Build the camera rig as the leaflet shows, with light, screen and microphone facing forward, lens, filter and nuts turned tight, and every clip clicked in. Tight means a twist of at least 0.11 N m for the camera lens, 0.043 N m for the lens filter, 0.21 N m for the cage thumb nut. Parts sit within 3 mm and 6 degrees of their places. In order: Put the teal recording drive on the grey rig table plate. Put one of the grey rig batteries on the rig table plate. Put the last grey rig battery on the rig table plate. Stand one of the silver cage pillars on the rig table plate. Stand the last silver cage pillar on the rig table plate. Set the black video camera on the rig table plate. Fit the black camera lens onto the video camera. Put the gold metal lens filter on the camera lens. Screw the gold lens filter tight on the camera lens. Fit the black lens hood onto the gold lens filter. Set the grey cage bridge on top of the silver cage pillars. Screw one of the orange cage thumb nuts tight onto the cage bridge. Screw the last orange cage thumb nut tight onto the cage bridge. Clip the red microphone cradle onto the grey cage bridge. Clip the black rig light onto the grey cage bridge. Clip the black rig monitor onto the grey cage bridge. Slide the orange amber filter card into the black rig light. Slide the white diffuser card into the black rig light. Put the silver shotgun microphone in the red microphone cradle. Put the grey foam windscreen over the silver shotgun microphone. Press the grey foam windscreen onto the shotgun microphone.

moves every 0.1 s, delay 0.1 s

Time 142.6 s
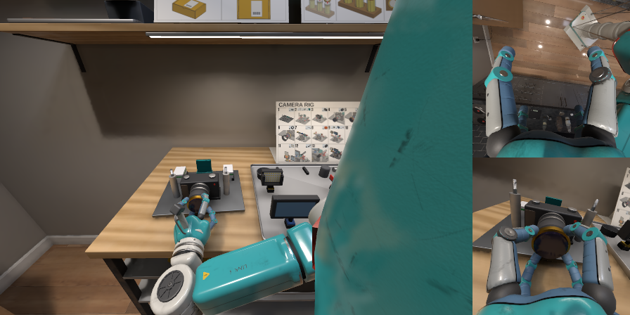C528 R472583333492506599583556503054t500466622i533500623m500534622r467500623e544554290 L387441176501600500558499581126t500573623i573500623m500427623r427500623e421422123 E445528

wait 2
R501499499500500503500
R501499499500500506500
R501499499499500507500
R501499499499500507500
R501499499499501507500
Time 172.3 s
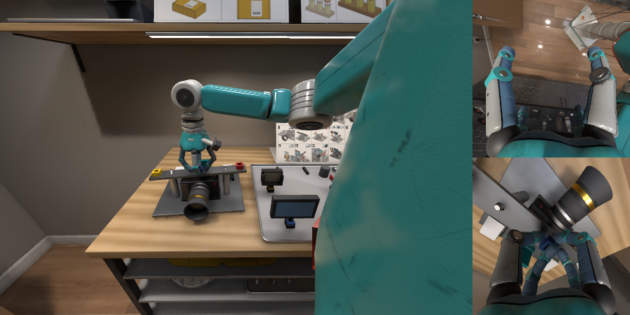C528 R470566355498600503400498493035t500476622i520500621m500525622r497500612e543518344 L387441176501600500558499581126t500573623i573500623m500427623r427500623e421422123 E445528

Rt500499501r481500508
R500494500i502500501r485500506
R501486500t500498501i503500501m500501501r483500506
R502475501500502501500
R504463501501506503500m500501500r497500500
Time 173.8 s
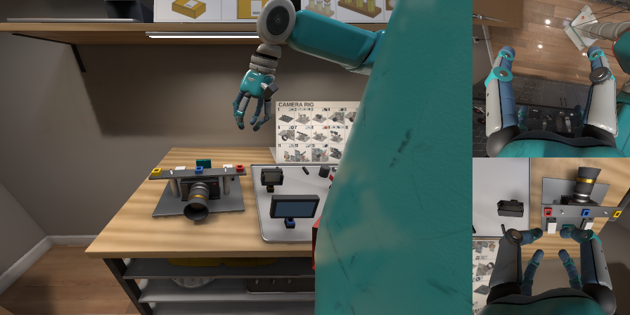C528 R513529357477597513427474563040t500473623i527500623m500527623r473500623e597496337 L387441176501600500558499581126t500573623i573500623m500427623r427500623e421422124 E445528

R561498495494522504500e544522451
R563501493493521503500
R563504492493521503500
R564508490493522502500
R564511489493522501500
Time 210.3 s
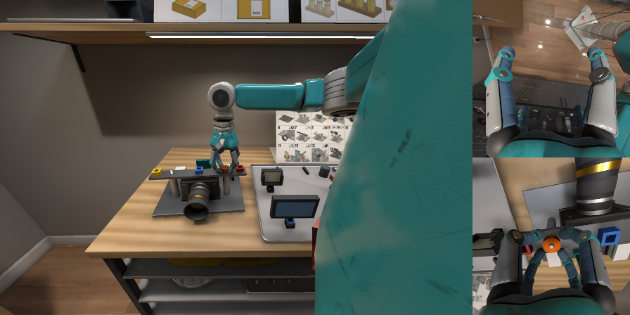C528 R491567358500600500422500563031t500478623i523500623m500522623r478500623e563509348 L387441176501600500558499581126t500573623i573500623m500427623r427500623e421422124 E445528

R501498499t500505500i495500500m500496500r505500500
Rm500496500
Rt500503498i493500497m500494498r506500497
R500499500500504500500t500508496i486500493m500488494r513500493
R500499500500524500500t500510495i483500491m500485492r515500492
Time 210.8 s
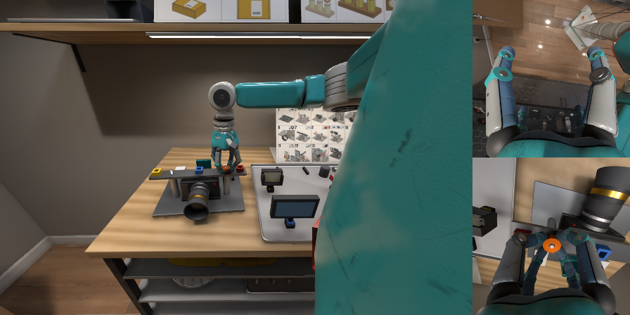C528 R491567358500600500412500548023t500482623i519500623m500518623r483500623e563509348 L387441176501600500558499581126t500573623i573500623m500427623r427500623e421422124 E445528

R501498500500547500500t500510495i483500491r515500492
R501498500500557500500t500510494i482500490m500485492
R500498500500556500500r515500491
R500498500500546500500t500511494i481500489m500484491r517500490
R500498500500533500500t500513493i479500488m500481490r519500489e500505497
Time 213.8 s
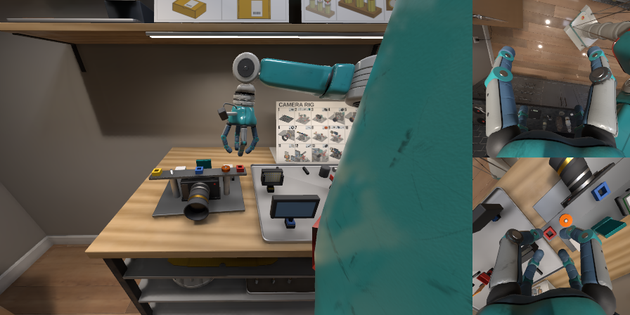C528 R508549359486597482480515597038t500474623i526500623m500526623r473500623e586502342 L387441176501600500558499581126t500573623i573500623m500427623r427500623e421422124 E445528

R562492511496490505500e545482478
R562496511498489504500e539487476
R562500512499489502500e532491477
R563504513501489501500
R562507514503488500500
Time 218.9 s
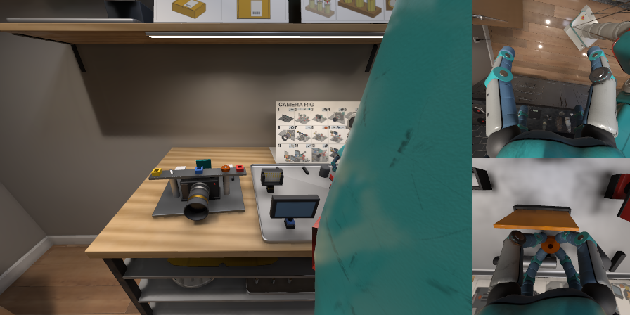C528 R609588384500600501426499567021t500482621i517500620m500516620r483500620e612508316 L387441176501600500558499581126t500573623i573500623m500427623r427500623e421422124 E445528

R474467499497483500500
R461471499495474500500e501479511
R452477498494468501500e495485515
R447482497495466501500e490492517
R445485496495466502500e487495518
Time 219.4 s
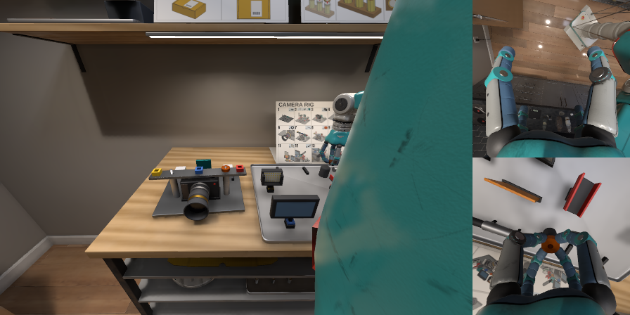C528 R587575383501600493403502525021t500482621i517500620m500516620r483500620e612500322 L387441176501600500558499581126t500573623i573500623m500427623r427500623e421422123 E445528

R445486495495467503500
R444487494496468503500
R442488493496469503500
R442489492496469504500
R442489491497470504500
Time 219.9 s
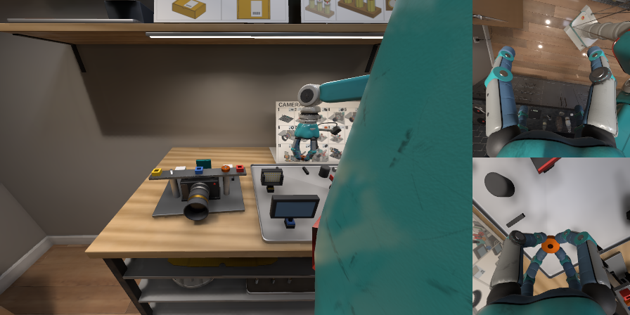C528 R556569380502599486406497465021t500482621i517500620m500516620r483500620e601499333 L387441176501600500558499581126t500573623i573500623m500427623r427500623e421422123 E445528

R442490491498471504500
R442490490498471505500
R441490489498472505500
R441490488499472505500
R442490488500473505500
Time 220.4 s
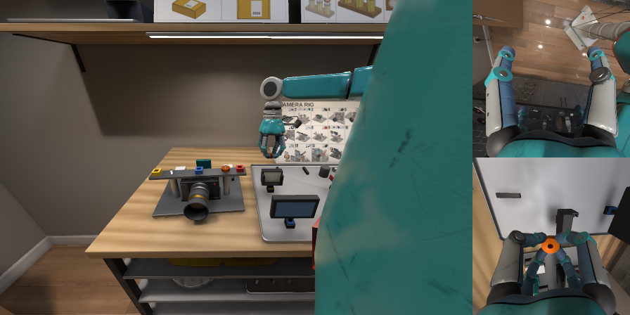C528 R524564374502599484439489422021t500482621i517500620m500516620r483500620e583504343 L387441176501600500558499581126t500573623i573500623m500427623r427500623e421422123 E445528

R442491487500473505500
R440491486500473505500
R441492486501474504500
R441492485502474504500
R441492484502473505500
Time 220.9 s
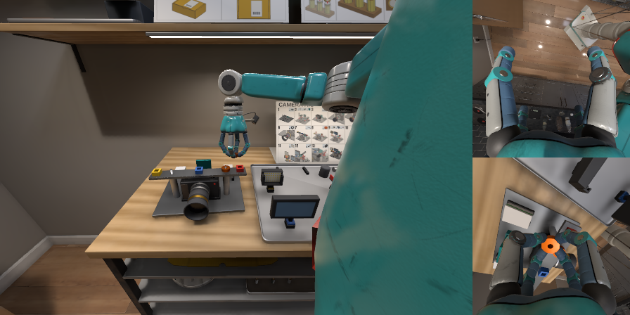C528 R491560367502599487486487402021t500482621i517500620m500516620r483500620e559509348 L387441176501600500558499581126t500573623i573500623m500427623r427500623e421422123 E445528

R441492484503473505500
R442493483504473504500
R442494482505473503500
R445497482505473503500
R451501483505475503500
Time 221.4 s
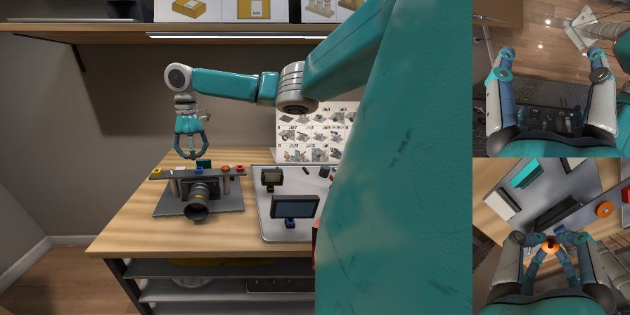C528 R460557358501600495537495407021t500482621i517500620m500516620r483500620e531509347 L387441176501600500558499581126t500573623i573500623m500427623r427500623e421422123 E445528

R465507487505480502500
R479511492504487501500
R491508496502494501500
hold
hold
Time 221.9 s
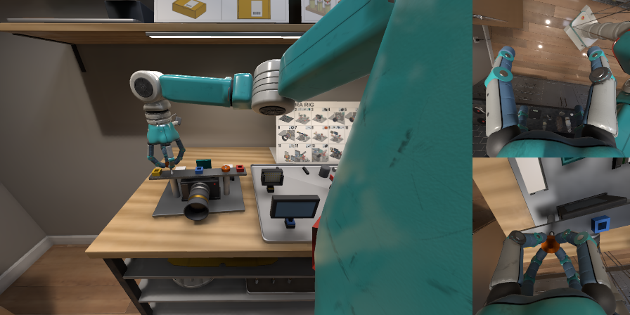C528 R448561354499600500556500417021t500482621i517500620m500516620r483500620e521509344 L387441176501600500558499581126t500573623i573500623m500427623r427500623e421422123 E445528

R501499500
hold
R502501499501500500500
R502503499
R502505499
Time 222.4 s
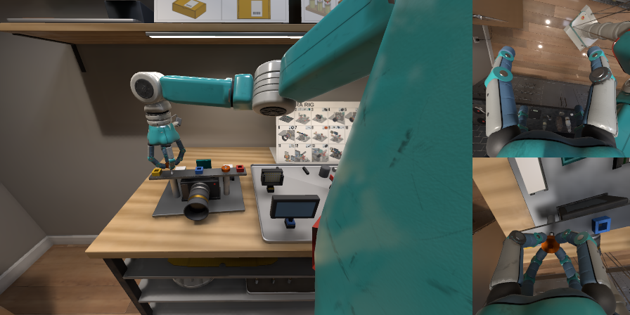C528 R449562354499600501556501417021t500482621i517500620m500516620r483500620e521509344 L387441176501600500558499581126t500573623i573500623m500427623r427500623e421422123 E445528

R501505499
R501504499
R501504499
R501505499
R501504500
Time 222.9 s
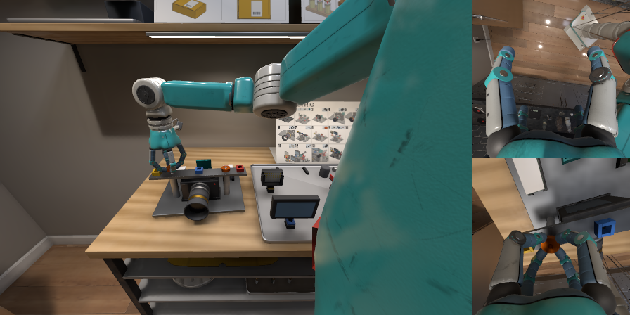C528 R449565354499600501556501417021t500482621i517500620m500516620r483500620e521511343 L387441176501600500558499581126t500573623i573500623m500427623r427500623e421422123 E445528

R501502500
R501500500
hold
hold
R501499500
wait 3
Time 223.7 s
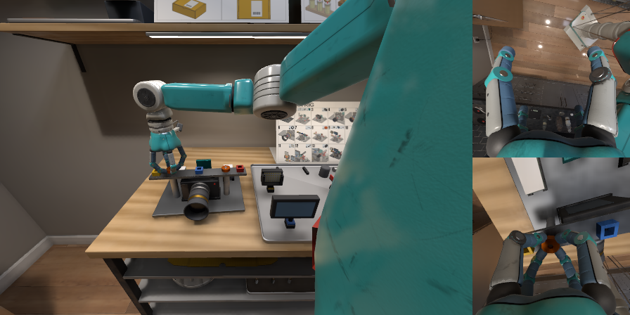C528 R449566354499600501556501417021t500482621i517500620m500516621r482500621e521511343 L387441176501600500558499581126t500573623i573500623m500427623r427500623e421422124 E445528

hold
Ri487500494m500486492
R501499500500513500500t500512494i483500491m500482489r518500490
R500499500500535500500t500513493i482500490m500481488r519500489
R500499500500551500500r520500489
R500499500500556500500
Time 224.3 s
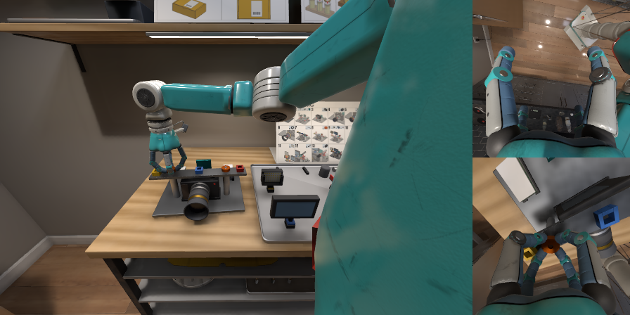C528 R449566354500600501515501401020t500482620i517500620m500516620r483500620e521513342 L387441176501600500558499581126t500573623i573500623m500427623r427500623e421422124 E445528

R500499500500557500500
R500499500500557500500
R500499500500557500500
R500499501500557500500
R500499501500557500500
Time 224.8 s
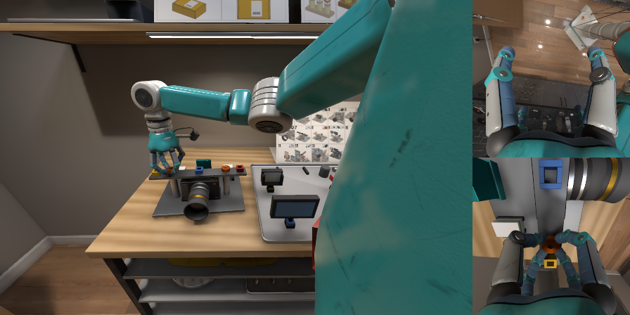C528 R448566354500600500421501439020t500482620i517500620m500516620r483500620e519518337 L387441176501600500558499581126t500573623i573500623m500427623r427500623e421422124 E445528

R500499501500558500500
R500499501500558500500
R501499501500557500500
R501499501500557500500
R501499501500557500500
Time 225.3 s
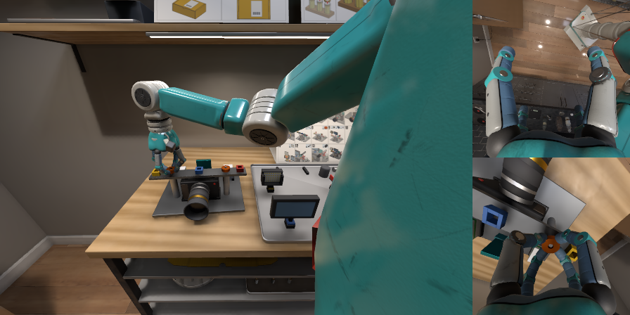C528 R448566355501600499408501540020t500482620i517500620m500516620r483500620e516523332 L387441176501600500558499581126t500573623i573500623m500427623r427500623e421422124 E445528

R501499501500557500500
R501499501500557500500
R501499501500558500500
R502499501500557500500
R502499500501557500500
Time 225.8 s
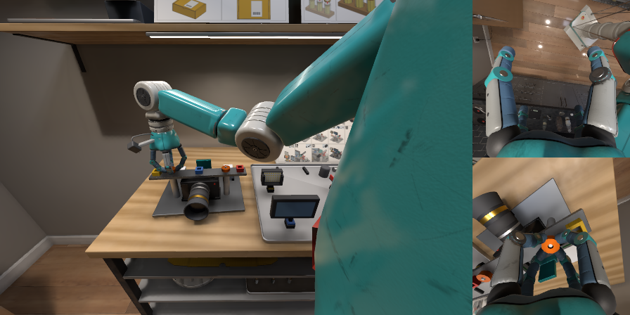C528 R449566355499600498491502600020t500482621i517500620m500516620r483500620e513528325 L387441176501600500558499581126t500573623i573500623m500427623r427500623e421422124 E445528

R502499500501557499500
R502499500500557500500
R502499500500557500500
R502499500500557500500t500506497i490500495m500490495r510500495
R501499500500557499500t500501500i499500500m500500501r501500500
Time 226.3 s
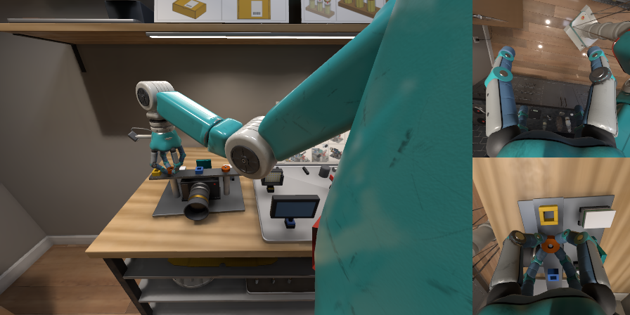C528 R449566355498600499583502555020t500482621i517500620m500516620r483500620e508532316 L387441176501600500558499581126t500573623i573500623m500427623r427500623e421422124 E445528

R501499499500531499500t500499500i501500500m500501500r499500500
R500499499501485500500t500498500i503500500m500502500r498500500
R500500500501452500500
R500499500500441500500i501500500
R500498499500440500500
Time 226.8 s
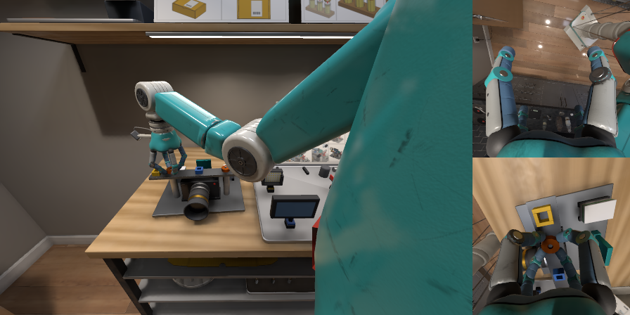C528 R449567355499600499564501577026t500478621i520500621m500518621r480500621e509531318 L387441176501600500558499581126t500573623i573500623m500427623r427500623e421422123 E445528

R500498499499441501500
R500499499499441501500i501500500m500502500r499500500
R500499500500441500500
R500498500500441500500m500502500
R501498499500440500500m500501500
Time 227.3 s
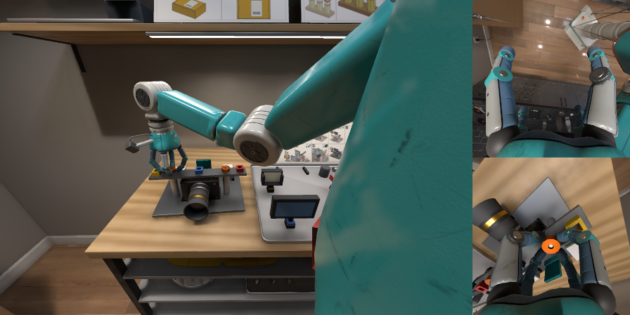C528 R449566355500600499460501592028t500479621i521500621m500520621r479500621e514527326 L387441176501600500558499581126t500573623i573500623m500427623r427500623e421422123 E445528

R501498499500440500500t500498501i502500501m500503501r497500501
R500498500500440500500t500497502i504500502m500504502r496500502
R500499500499441500500t500497502
R501499500499441500500t500497501i503500501m500503501r497500501
R501499499500440500500m500503501
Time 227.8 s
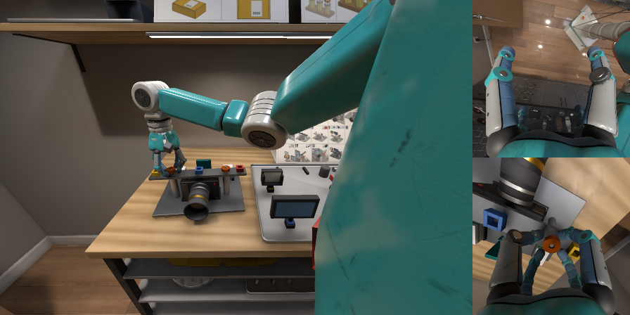C528 R449566355501600500400501505033t500476623i524500623m500522622r476500623e517522333 L387441176501600500558499581126t500573623i573500623m500427623r427500623e421422123 E445528

R500499499500440501500m500504501
R500499499500440500500m500505501
R500499500500441500500m500505501
R500498500500441500500m500502501
R501498500500440500500
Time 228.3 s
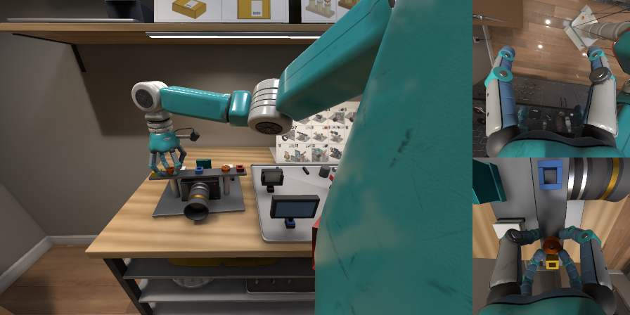C528 R448566355500600501451501413039t500474623i525500623m500527623r474500623e519517339 L387441176501600500558499581126t500573623i573500623m500427623r427500623e421422123 E445528

R501499500500440500500i501500500m500499500
R500499499500440500500
R500499498500441500500r497500501
R500499499500441500500r496500502
R500499500500441500500t500504500i492500500m500495500r502500501
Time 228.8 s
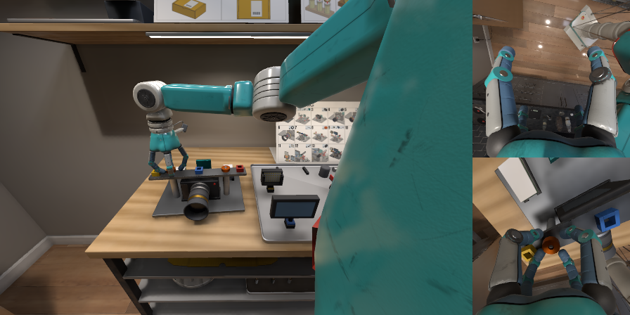C528 R448566354499600501557502418038t500474623i526500623m500526623r475500623e521511343 L387441176501600500558499581126t500573623i573500623m500427623r427500623e421422123 E445528

R501498500500440500500i491500500
R501499500500454500500t500504500i496500500m500495500r505500500
R501498500500478500500t500504500i495500500m500495500r505500500
Rt500504500m500495500r505500500
Ri499500500m500498500r502500500
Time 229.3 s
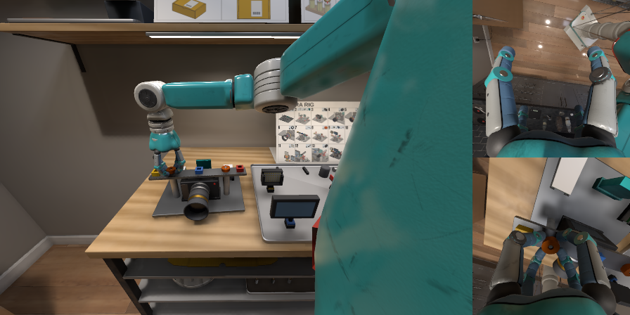C528 R448566355498600501595502468025t500481623i518500623m500520623r480500623e522508345 L387441176501600500558499581126t500573623i573500623m500427623r427500623e421422123 E445528

Rt500504498i494500497m500493497r508500497
Rt500509495i486500492m500485492r516500492
Rt500512494i481500490m500481490r520500489
Ri483500491
R501498499t500510495m500484492
Ri484500492
Rr518500491
hold
R501498500500503500500
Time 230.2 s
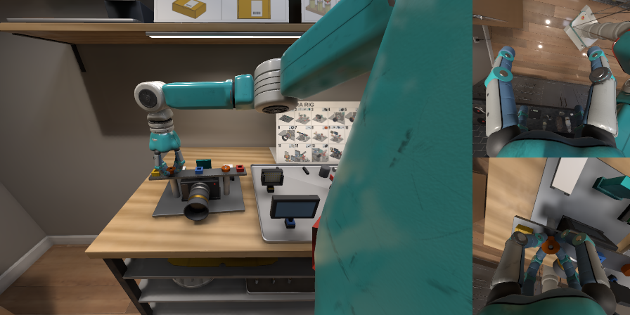C528 R449566354498600501595502468021t500483622i516500622m500517622r482500622e522508345 L387441176501600500558499581126t500573623i573500623m500427623r427500623e421422123 E445528

R501498500500524500500
R501498499500547500500
R501498499500557500500
R501498500500559500500
R501498500500559500500
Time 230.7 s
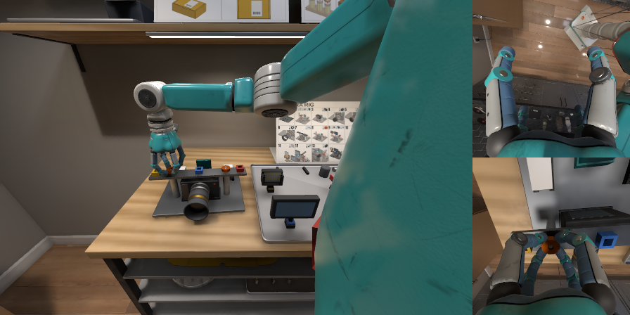C528 R449566354499600501553501415021t500483622i516500622m500517622r482500623e521512343 L387441176501600500558499581126t500573623i573500623m500427623r427500623e421422123 E445528

R501498500500559500500
R501498500500559500500
R501498500500560500500t500511495i483500491m500482491r519500490
R501498500500559499500
R501498500500559499500t500513493i480500489m500480488r522500487
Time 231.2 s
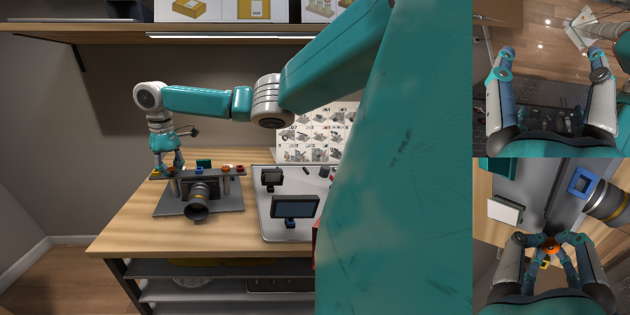C528 R449567354500600501448501414020t500483622i516500622m500517622r482500623e520517339 L387441176501600500558499581126t500573623i573500623m500427623r427500623e421422123 E445528

R501498500500559500500t500511494i483500490m500482490r519500489
R501498501501560500500t500510495i484500492m500483492r518500491
R501498501500560500500t500511494i481500490m500481490r520500489
R501498501500560500500t500513493i479500488m500479488r522500487
R501498501500559500500t500515491i476500485m500476485r525500485
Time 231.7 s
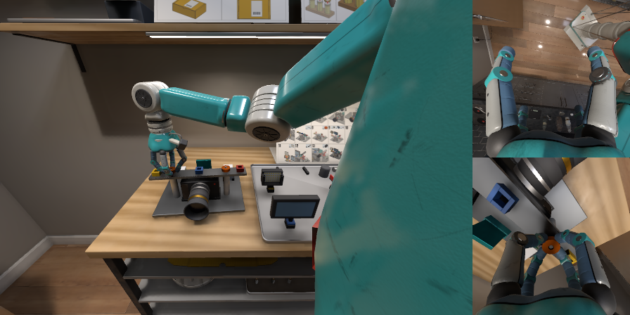C528 R449567354500600499400500508020t500483622i516500622m500517622r483500622e517522333 L387441176501600500558499581126t500573623i573500623m500427623r427500623e421422124 E445528

R502498501500559500500
R502498500500559499500r524500485
R502498500500559499500m500477486
R502498500501559500500
R502498500501559500500
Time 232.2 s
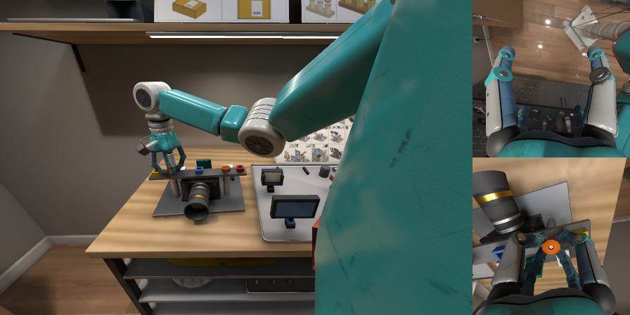C528 R449567354500600498462502593020t500483622i516500622m500517622r483500622e514527326 L387441176501600500558499581126t500573623i573500623m500427623r427500623e422422123 E445528

R502498500500559500500
R502498500500559500500
R502498500500559500500
R502498499500559500500t500512494i482500490m500482491r519500490
R502498499500559499500t500504498i493500497m500494497r507500497
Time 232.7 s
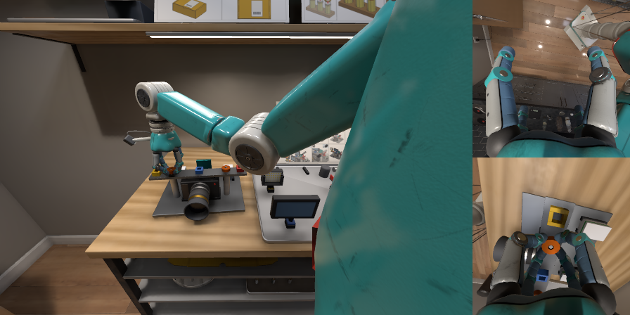C528 R449567354498600499566502575020t500483622i516500622m500517622r483500622e510531317 L387441176501600500558499581126t500573623i573500623m500427623r427500623e422422123 E445528

R502498499500552499500t500499500i501500500m500501500r499500500
R501498499500510500500t500498500i502500500m500502500r498500500
R501498499501466500500t500497500i503500500m500503500r497500500
R501498500501445500500t500496500i503500500m500504500r496500500
R500498500500440501500t500494500i506500500m500506500r494500500
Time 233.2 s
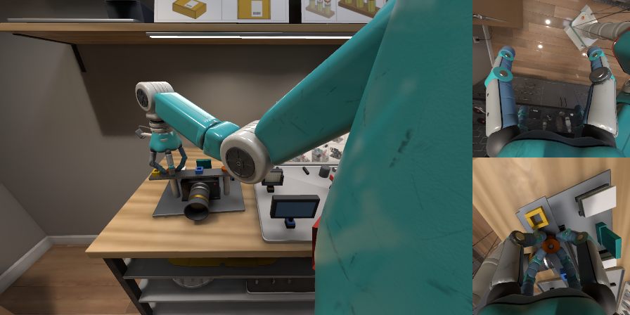C528 R449567354499600500578501562027t500479622i520500622m500519622r480500623e509531317 L387441176501600500558499581126t500573623i573500623m500427623r427500623e421422123 E445528

R500499499499440501500t500495500i507500500
R501499499500440500500t500497501i505500501m500504501
R501498500500441500500
R499499499500441500500
R499499499500441500500i504500501m500501500
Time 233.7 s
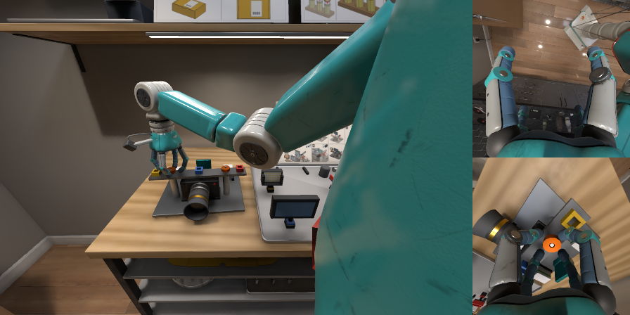C528 R449566355500600499479501598038t500474623i524500622m500525623r475500623e514528326 L387441176501600500558499581126t500573623i573500623m500427623r427500623e421422123 E445528

R500499499499440500500
R500499500499440500500i503500501
R501499500500441500500i501500500
R501498500500441500500i499500500
R501498499500440500500i499500500
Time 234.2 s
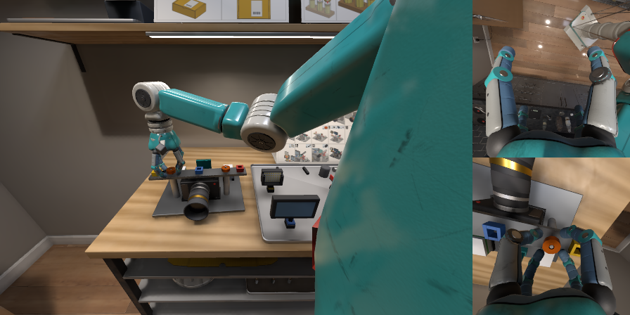C528 R449567355501600500403501525037t500474623i527500623m500525622r474500623e517522333 L387441176501600500558499581126t500573623i573500623m500427623r427500623e421422123 E445528

R499499498500440501500m500503501
R499499499500441500500
R500499500500441500500m500505502
R501499500500441500500
R501498500500441500500m500501500
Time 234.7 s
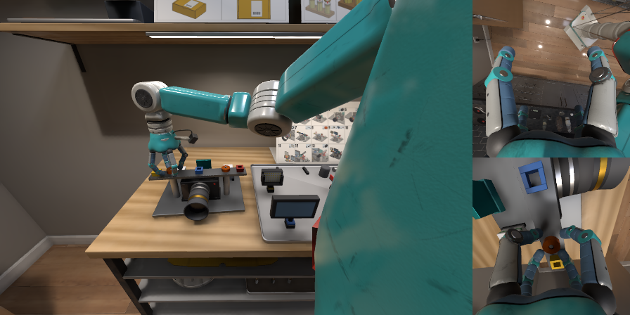C528 R449567355500600501435501424039t500474623i526500623m500527623r474500623e520517339 L387441176501600500558499581126t500573623i573500623m500427623r427500623e421422123 E445528

R501498500500440500500m500499500
R501499499500441500500
R499499498500440500500m500499500r497500501
R499499499500441500500
R500499500500441500500t500504500i495500500m500495500r501500502
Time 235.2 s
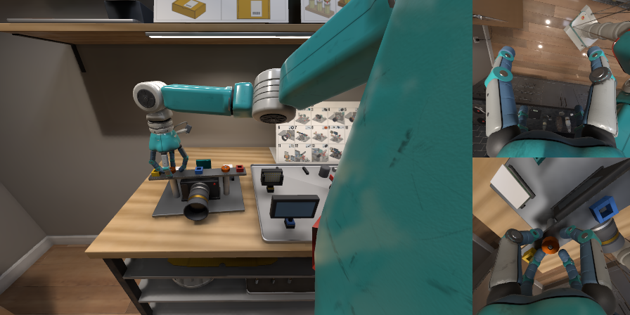C528 R449566354499600502540502408039t500474623i526500623m500526623r477500622e521511343 L387441176501600500558499581126t500573623i573500623m500427623r427500623e421422123 E445528

R501499500500441500500t500505500m500494500r503500501
R501499500500445500500t500505500i495500500m500494500
R501498500500465500500t500505500i494500500m500494500r506500500
R501498500i497500500m500497500r503500500
Rt500506498i492500497m500491497r509500497
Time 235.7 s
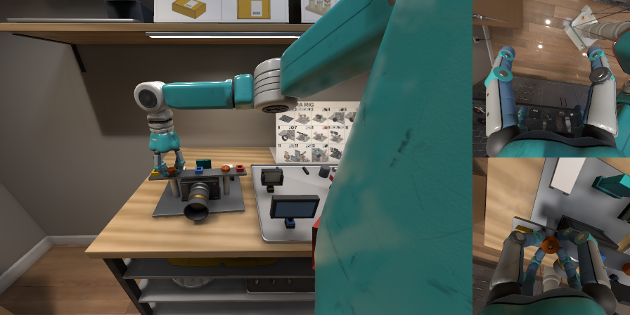C528 R448566354498600501596502471026t500480623i520500623m500519624r480500624e522508345 L387441176501600500558499581126t500573623i573500623m500427623r427500623e421422123 E445528

R501499500500500500500t500511494i484500491m500483491r517500491
Rt500513493i482500490m500481489r519500489
Ri484500492m500482490r518500490
hold
hold
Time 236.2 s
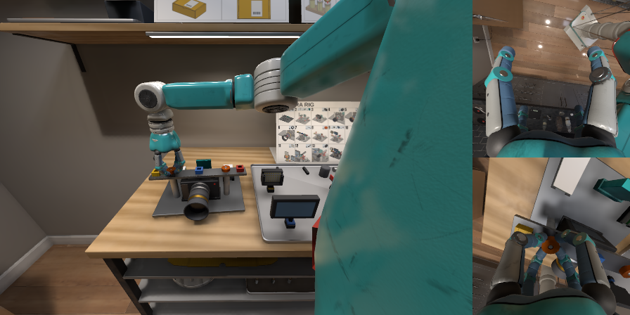C528 R449567354498600501596502471021t500482622i517500622m500517622r482500622e522508345 L387441176501600500558499581126t500573623i573500623m500427623r427500623e421422123 E445528

R501498500500525500500i484500492
R501498500500549500500
R501498500500559500500
R501498500500560500500
R501498500500559500500
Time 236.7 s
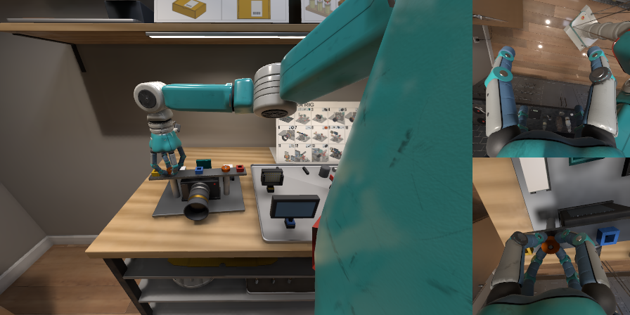C528 R449567354499600501546501411021t500483622i516500622m500517622r482500622e521511343 L387441176501600500558499581126t500573623i573500623m500427623r427500623e421422124 E445528

R501498500501559500500t500513493i482500490m500480489r520500489
R501498500501560500500i483500491m500481490r519500490
R501498501500560500500t500514492i481500489m500479487r521500488
R501498501500560500500t500516491i478500487m500476485r524500486
R501498501500559500500i477500486m500475484r525500485
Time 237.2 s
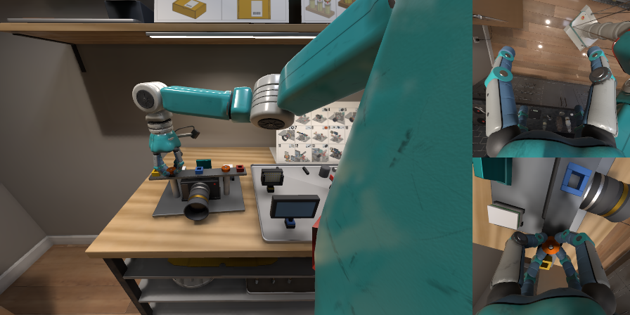C528 R449567354500600501441501420020t500483622i516500622m500517622r482500622e520517339 L387441176501600500558499581126t500573623i573500623m500427623r427500623e421422124 E445528

R501498501500560500500t500516491
R501498501500560500500
R502498501500559499500
R502498501500559499500
R502498501500560500500
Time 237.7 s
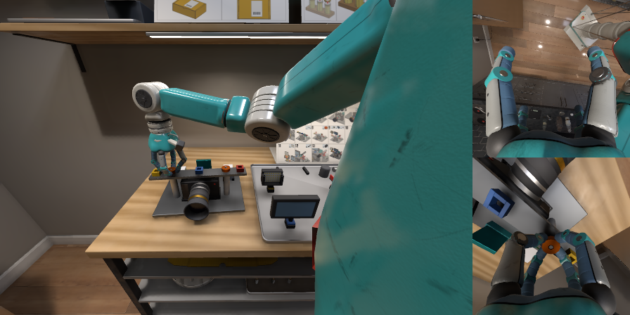C528 R449567354501600499402501517020t500483622i516500622m500517622r483500622e517522334 L387441176501600500558499581126t500573623i573500623m500427623r427500623e422422124 E445528

R502497500501560500500
R502497500500560499500
R502498500500559500500
R502497500501559500500
R502497500500560500500
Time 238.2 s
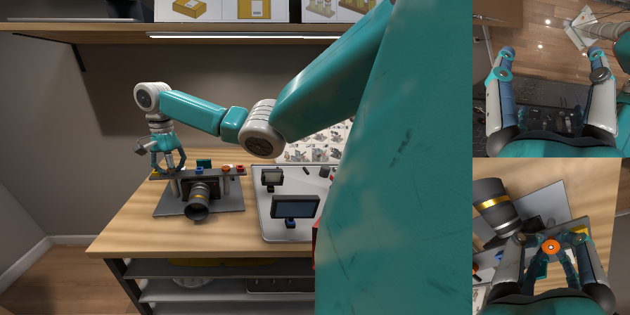C528 R449567354500600499472501596020t500483622i517500622m500516622r483500622e515527327 L387441176501600500558499581126t500573623i573500623m500427623r427500623e422422123 E445528

R502498500500560500500
R502497500500560500500
R502497499500560500500
R501497499500559499500t500513493i482500490m500481490r519500490
R501497499500559499500t500504498i494500497m500493497r507500497
